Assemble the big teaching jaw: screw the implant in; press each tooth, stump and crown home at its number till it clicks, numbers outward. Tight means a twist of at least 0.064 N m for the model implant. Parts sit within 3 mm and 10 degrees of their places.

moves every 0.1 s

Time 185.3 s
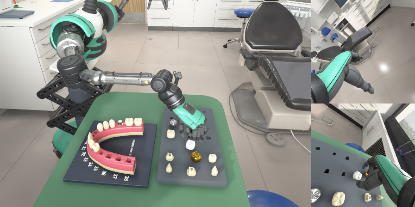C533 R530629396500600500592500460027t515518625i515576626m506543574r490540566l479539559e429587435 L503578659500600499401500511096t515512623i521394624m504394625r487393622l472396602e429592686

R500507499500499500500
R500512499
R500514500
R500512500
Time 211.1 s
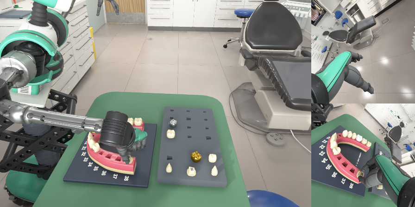C533 R479629374500600500520500598002t515534624i516558625m507545563r490542556l478542551e398575369 L427578619500600499403500477096t515512623i521394624m504394625r487393622l472396602e349592620

R500496500
R500496500
hold
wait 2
Rt500509498i501492498
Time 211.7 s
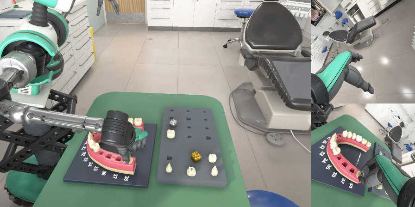C533 R479629374500600500520500598003t515534624i516558625m507545563r490542556l478542551e398575369 L427578619500600499403500477096t515512623i521394624m504394625r487393622l472396602e349592620

Rt500499500i500499500
Ri500501500
Rt500499499i500501499
Rt500499500i500502500
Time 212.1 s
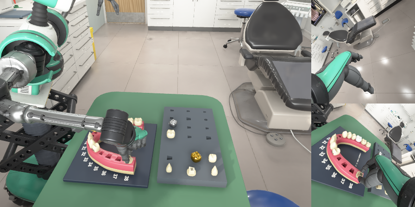C533 R479628374500600500520500598006t515532624i516560625m507545563r490542556l478542551e398575369 L427578619500600499403500477096t515512623i521394624m504394625r487393622l472396602e349592620

Rt500498500i499503500
Rt500492500i499509500m500499504r500500503l500499503
Rt500488500i499513500r500499504
Rm499499508r500497504l501498506
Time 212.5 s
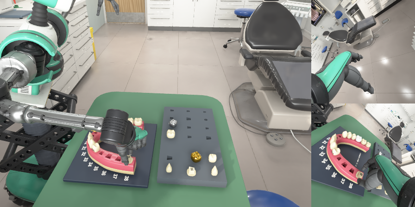C533 R479628374500600500520500598017t515524624i515569625m507544566r490542559l478541553e398575369 L427578619500600499403500477096t515512623i521394624m504394625r487393622l472396602e349592620

Rr500499505l500499503
Rm500500506r500500504l500500503
Rm500500502r500501503l500500502
R500495500m500500502r500500502
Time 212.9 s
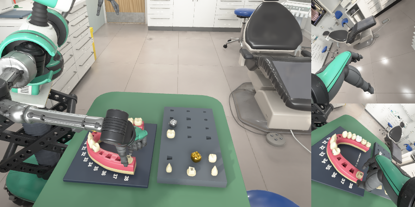C533 R479628374500600500520500598025t515519624i515575625m506543573r490541564l478540558e398575369 L427578619500600499403500477096t515512623i521394624m504394625r487393622l472396602e349592620

R499487500r500500502
R501481502500503500500l501500501
R504478505500507500500m500501501
R509481509500513500500
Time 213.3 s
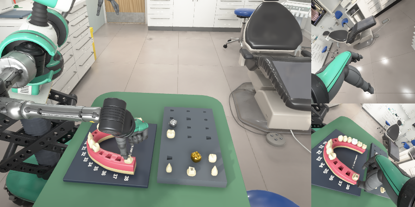C533 R480622375500600500524500597025t515519624i515575625m506543574r490541566l479540559e397575369 L427578619500600499403500477096t515512623i521394624m504394625r487393622l472396602e349592620

R514487514500517500500l500499501
R517494518500519500500
R517498519500520500500
R517500519500520500500
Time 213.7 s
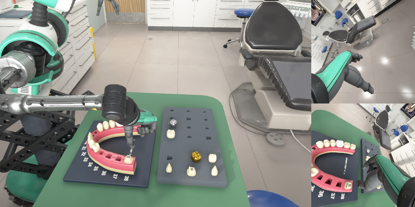C533 R487618383499600500551501586025t515519624i515575625m506544574r490540566l479539560e395574369 L427578619500600499403500477096t515512623i521394624m504394625r487393622l472396602e349592620

R517500519500520499500e498503499
R518500519500520499500e499501500
R518500519500520499500
R517504518500520500500
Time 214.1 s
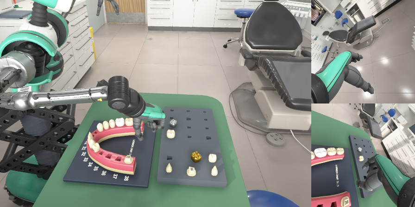C533 R494619390499600500573501568025t515519624i515575625m506544574r490540566l479539560e395574369 L427578619500600499403500478096t515512623i521394624m504394625r487393622l472396602e349593620

R518501519500521499500
R517503518500521500500
R517504519500520500500
R517505519500520499500
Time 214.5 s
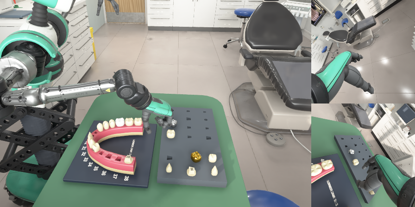C533 R501620397499600500588501547025t515519624i515575625m506544574r490540566l479539560e398574369 L427578619500600499403500477096t515512623i521394624m504394625r487393622l472396602e349592620

R517505518500520499500
R517506518500520500500
R517507518499520500500
R517509517499521500500
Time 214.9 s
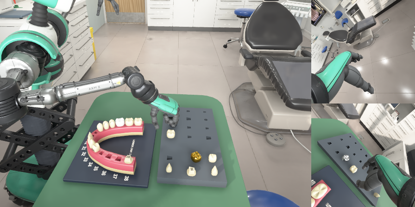C533 R508623404499600500598501521025t515519624i515575625m506544574r490540566l479539560e405576370 L427578619500600499403500477096t515512623i521394624m504394625r487393622l472396602e349592620

R516511516500521499500
R513513513500519499500
R508514509500516499500
R504512505500511500500
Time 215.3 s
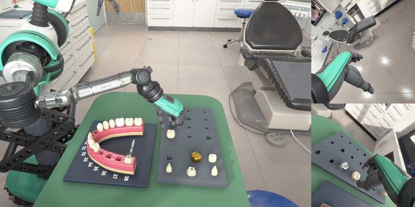C533 R513628410500600500600500495025t515519624i515575625m506544574r490540566l479539560e412580372 L427578619500600499403500477096t515512623i521394624m504394625r487393622l472396602e349592620

hold
hold
hold
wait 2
R500503500
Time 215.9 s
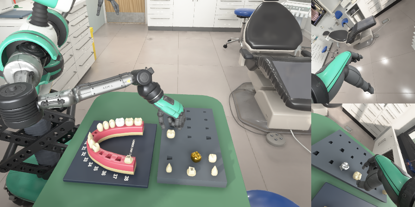C533 R514629410500600500600500490025t515519624i515575625m506544574r490540566l479539560e413581373 L427578619500600499403500477096t515512623i521394624m504394625r487393622l472396602e349592620

R499507500
R499511500
R499512500
R500511500
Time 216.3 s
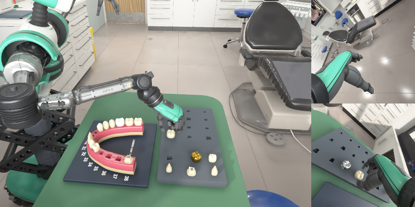C533 R513634410500600501600500490025t515519624i515575625m506544574r490540566l479539560e413581373 L427578619500600499403500477096t515512623i521394624m504394625r487393622l472396602e349592620

R500509500
hold
hold
hold
Rt500505500i500495500
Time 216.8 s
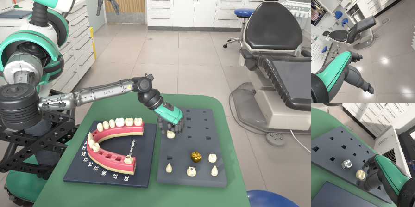C533 R513636410500600500600500491025t515519624i515575625m506544574r490540566l479539560e413582373 L427578619500600499403500477096t515512623i521394624m504394625r487393622l472396602e349592620

hold
Rt500505500i500495500
Rt500504500i500495500
Rt500504500i500495500
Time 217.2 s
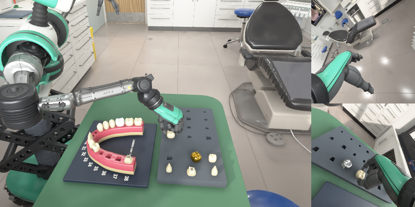C533 R513636410500600500600500491016t515525624i515568625m506544574r490540566l479539560e413582373 L427578619500600499403500477096t515512623i521394624m504394625r487393622l472396602e349592620

Rt500504500i500495500
Rt500504500i500495500
Rt500502499i500497499
Rt501509497i502491497m500500498r500500498l500501498
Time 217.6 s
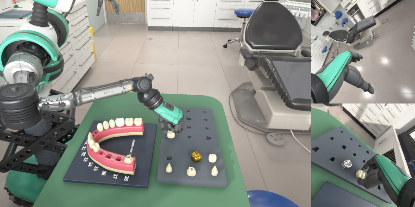C533 R513635410500600500600500491013t515526625i515566626m506544574r490540566l479539560e413582373 L427578619500600499403500477096t515512623i521394624m504394625r487393622l472396602e349592620

Rt501515496i502485495m500500497r500500497l501500497
Rt501517495i502484495m500500497l501500497
R500498500m500500497r500500497l501500497
R501493500m500500497r500500497
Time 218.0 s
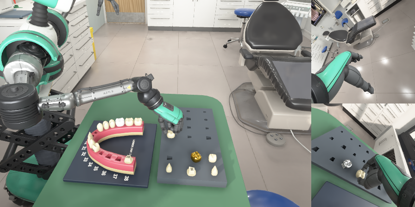C533 R513635410500600500600500491011t515528624i515564625m506544570r491540562l479539556e413582373 L427578619500600499403500477096t515512623i521394624m504394625r487393622l472396602e349592620

R501486500m500500497l500500498
R499479499499496500500m500500497r499500497l500500498
R498472498499491500500
R495469496500487500500m500500497r500501497l500501498
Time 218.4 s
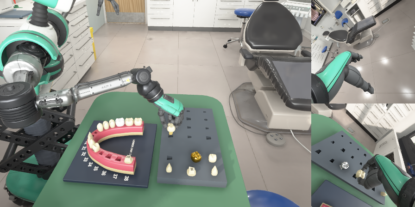C533 R513628410500600500600500496011t515528624i515564625m507544567r490540559l479539553e412581372 L427578619500600499403500477096t515512623i521394624m504394625r487393622l472396602e349592620

R491470493501483500500
R486474489501481500500m500500497r500501498
R482477485500480500500r499501499l500501499
R479481483500481500500
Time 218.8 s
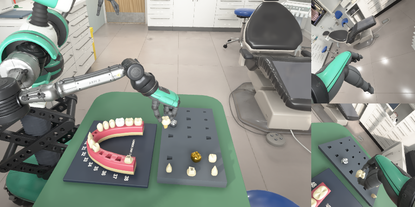C533 R507616405500600499597500525011t515528624i515564625m507544564r490542557l478541552e405576370 L427578619500600499403500477096t515512623i521394624m504394625r487393622l472396602e349592620

R477485482501480500500e477494495
R476490481501480501500t502516496m500501499r500501499l500501499
R476493480501480501500
R475498480500481501500
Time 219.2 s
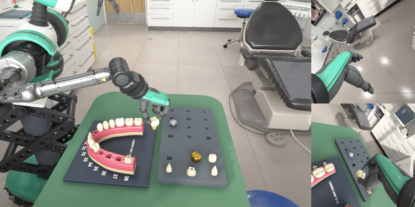C533 R498612397500600500586500550012t515528624i515564625m507545563r490542556l478542551e397574369 L427578619500600499403500477096t515512623i521394624m504394625r487393622l472396602e349592620

R475499480500480500500
R475499480500480500500
R475500479500480501500
R475500479500480501500
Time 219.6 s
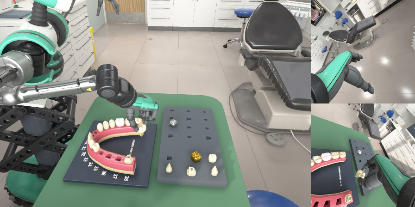C533 R487612389500600500569500572012t515528624i515564625m507545563r490542556l478542551e390573368 L427578619500600499403500477096t515512623i521394624m504394625r487393622l472396602e349592620

R475501480501480501500
R475502480501480501500
R475504480500481501500
R476508480500481500500
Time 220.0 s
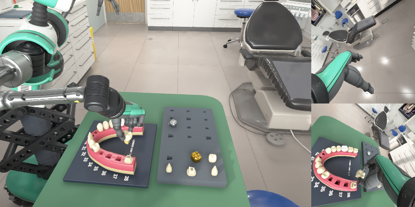C533 R477613381500600500547500588012t515528624i515564625m507545563r490542556l478542551e387573368 L427578619500600499403500477096t515512623i521394624m504394625r487393622l472396602e349592620

R478513482500480500500
R484516487500483501500
R492517493499490501500
R497513498499496501500
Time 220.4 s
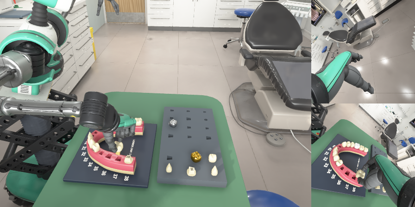C533 R472619376500600500529500596012t515528624i515564625m507545563r490542556l478542551e387573368 L427578619500600499403500477096t515512623i521394624m504394625r487393622l472396602e349592620

R499507500
hold
hold
hold
R499503499500499500500
